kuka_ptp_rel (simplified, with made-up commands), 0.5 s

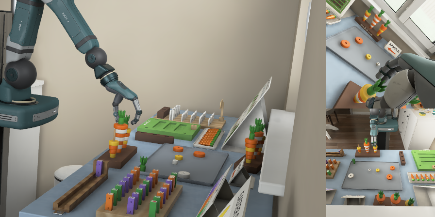R joints 7 1 139 0 0, 486 -34 125, 6 -1 -100, 99 -11 6, 45, tips 15 17 124, 24 77 125, 6 77 125. Torso joints 487. Base. Camera 1016 -1806 515, -22 96 -18, 97 24 10

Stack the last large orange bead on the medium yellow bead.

PTP_REL {A1 -2.41, A2 -3.59, A3 -7.69, A4 11.79, A5 -0.04}
GRIP(44.9)
